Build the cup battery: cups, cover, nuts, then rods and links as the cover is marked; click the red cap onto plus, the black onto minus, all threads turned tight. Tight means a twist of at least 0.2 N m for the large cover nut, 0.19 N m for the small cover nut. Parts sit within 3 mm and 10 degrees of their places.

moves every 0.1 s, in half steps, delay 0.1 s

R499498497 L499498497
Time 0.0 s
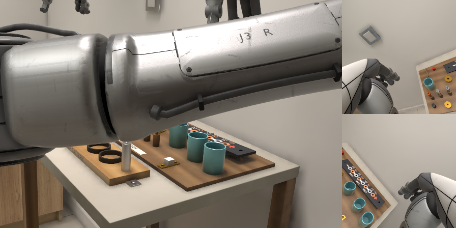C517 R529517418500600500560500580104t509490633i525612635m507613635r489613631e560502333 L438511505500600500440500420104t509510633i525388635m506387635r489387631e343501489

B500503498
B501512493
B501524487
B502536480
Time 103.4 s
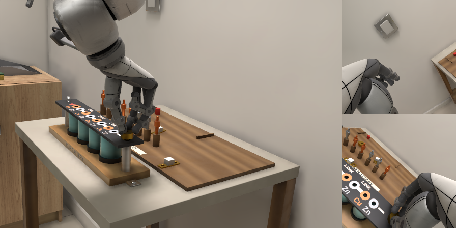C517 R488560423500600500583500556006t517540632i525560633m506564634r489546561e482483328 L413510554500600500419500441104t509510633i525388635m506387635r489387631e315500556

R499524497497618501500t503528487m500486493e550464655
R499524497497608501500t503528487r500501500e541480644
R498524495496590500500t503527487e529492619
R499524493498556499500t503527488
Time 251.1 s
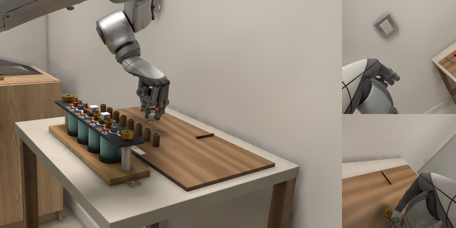C517 R494568483504600499593496462002t517538634i517565635m507548568r489546560e482481414 L413510554500600500419500441104t509510633i525388635m506387635r489387631e314500556

R411450455499430502500t501515495
R409458454499430502500t501515495
R408462451499432502500t501515495
R408466451499434502500t501515495
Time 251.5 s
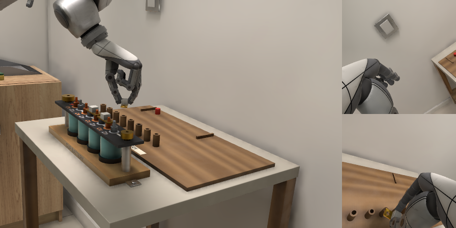C517 R475558474504600501599496511002t517538634i517565635m507548568r489547560e482470399 L413510554500600500419500441104t509510633i525388635m506387635r489387631e314500556

R414472457499438502500t501515495e499474442
R432484465499450502500t500515495e498484457
R452494475499466502500t500515495
R474502485498482504500t500515495
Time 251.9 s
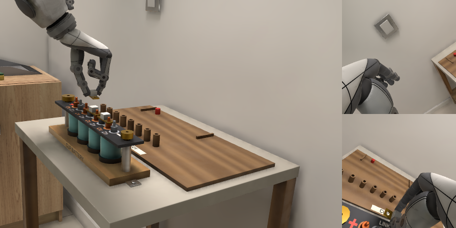C517 R460554466504600502587496548002t517538634i517565635m507548568r489547560e482466390 L413510554500600500419500441104t509510633i525388635m506387635r489387631e314500556

Rt500515495
Rt500515495
Rt500515495
R499498497500500500500t500515495
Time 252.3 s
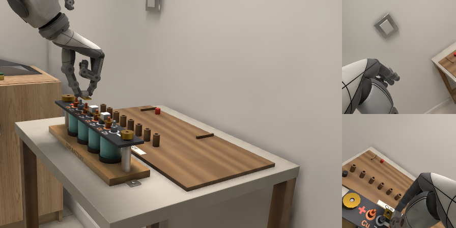C517 R458554465502600502585497553002t517538634i517565635m507548568r489547560e482466389 L413510554500600500419500441104t509510633i525388635m506387635r489387631e315500556

R497504496t500515495
R497512496t500515495
R498516495t500515495
R499512497t500515495
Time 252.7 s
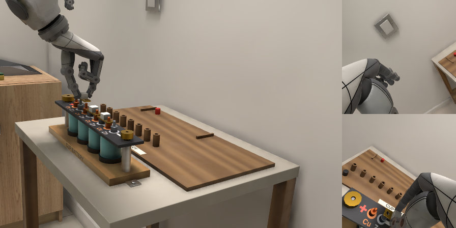C517 R457556465502600501585497553002t517538634i517565635m507548568r489547560e483467390 L413510554500600500419500441104t509510633i525388635m506387635r489387631e314500556

R499506497t500515495
Rt500515495
Rt500515495
Rt500515495
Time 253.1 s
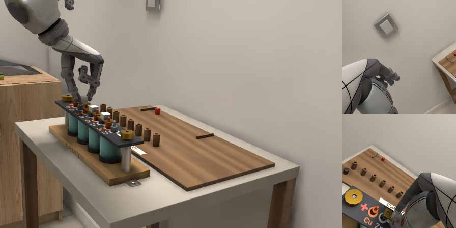C517 R457557465502600501585497553002t517538634i517565635m507548568r489547560e483467391 L413510554500600500419500441104t509510633i525388635m506387635r489387631e314500556

R499500497t501518494i503483494
R499506497t502528488i505473488r500499501
R499514497t503533485i506469485
R499514497t503533485i506468485
R502512496t503532485r500501499
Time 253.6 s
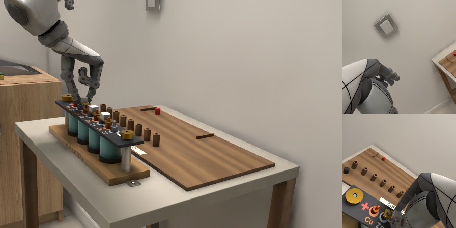C517 R457559465502600501585497553001t517539634i517565635m507548568r489546561e483468392 L413510554500600500419500441104t509510633i525388635m506387635r489387631e314500556

R502512496t503532485
R502514496t502532485
Rt502532485
Rt502532485
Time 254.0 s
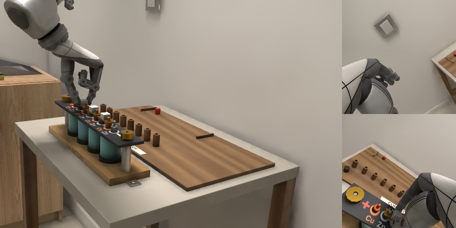C517 R457560465503600502585497553001t517539634i517565635m507548568r489547560e483469392 L413510554500600500419500441104t509510633i525388635m506387635r489387631e315500556

Rt502532485
Rt502532485
R499508497t502532485
R499502497t502532485
R499496497t501524490i504475490
R501496498t500508497i501491497
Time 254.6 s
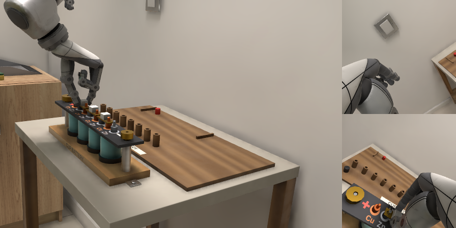C517 R457559465502600502585497553001t517540634i523565636m507548568r489547560e483468392 L413511554500600500419500441104t509510633i525388635m506387635r489387631e315500556

Rt500499500i495500499
Ri490502499
R499498497t500500499
Rt500500499i499501500
